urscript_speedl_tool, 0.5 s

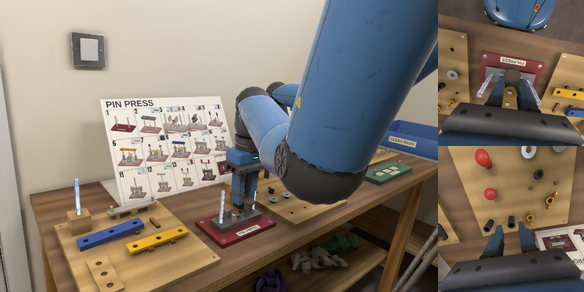R 194 324 933, 0 100 0, -79 0 -61, 32. L 82 317 629, 0 100 0, -79 0 -61, 29. Base. Camera 1204, 2 30 96, 100 -7 0

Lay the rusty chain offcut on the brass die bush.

speedl(in_tool([0.000, 0.000, 0.000, 0.00, 0.00, 0.00]), a=5) # right
rq_move(166) # right
speedl(in_tool([-0.001, 0.000, 0.017, 0.00, 0.00, 0.00]), a=5) # left
rq_move(255) # left
set_base([0.000, 0.000, 0.000])
